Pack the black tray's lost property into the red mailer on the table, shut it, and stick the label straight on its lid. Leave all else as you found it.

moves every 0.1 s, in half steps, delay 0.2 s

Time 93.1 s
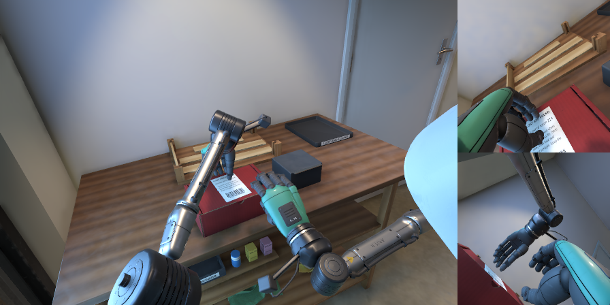C529 R513596368475537589471409529034t515522625i521572626m504572625r488573622l473574609e611592347 L491600401503600506540504408022t514471624i521436625m504433626r487436622l473433609e469581301

R517492496 L518508460m500501500
L512516474
L504522488
L500524498
L500524500
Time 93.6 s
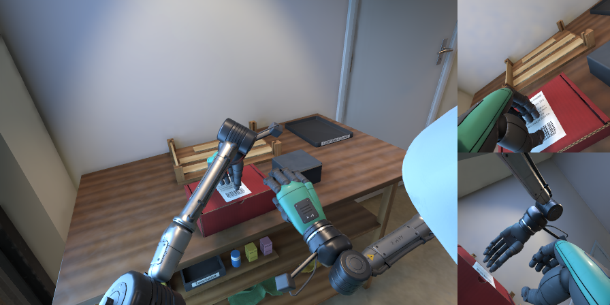C529 R519594367475537590471409529035t515522625i521572626m504572625r488573622l473574609e618591347 L495601391503600506540504408021t515471624i521436625m504435626r487436622l473433609e463585296

L500520500
hold
hold
hold
Lt500504501i500496500m500496501r500496500l500496500
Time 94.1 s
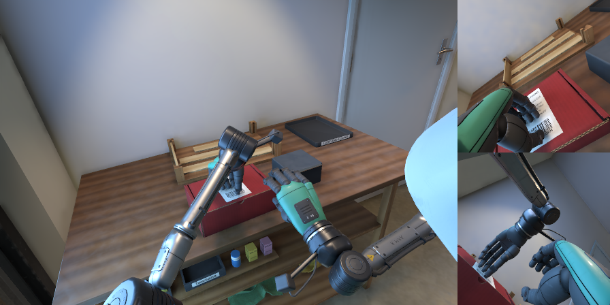C529 R518594367475537590471409529035t515522625i521572626m504572625r488573622l473574609e617591347 L495605391503600506540504408020t515471624i521436625m504435625r487436622l473433609e463587295

Lt500511501i500491500m500489501r500490500l500491500
Lt500517500i500488500m500487500r500490500l500488500
Lt500519500m500484500r500491500
Lt500517500m500487500
Lt500513500m500490501
Lt500501500
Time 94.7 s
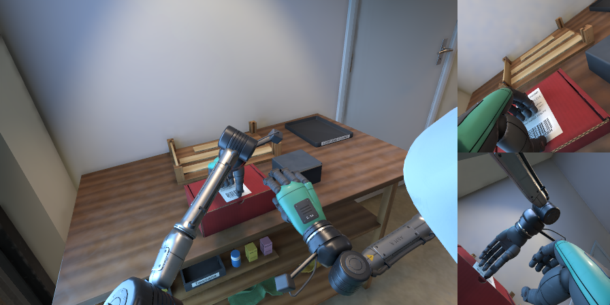C529 R518594367475537590471409529035t515522625i521572626m504572625r488573622l473574609e617591347 L495605391504600506540504408045t515484624i521424625m504423624r487423622l473421609e463587295

Lt500497500i501499500
Lt500495500m500497501
Lt500494500m499498502
Lt500493500
Lt500493500m500499502
L498504500t500501501i500495500m500494502r500494500l500494500
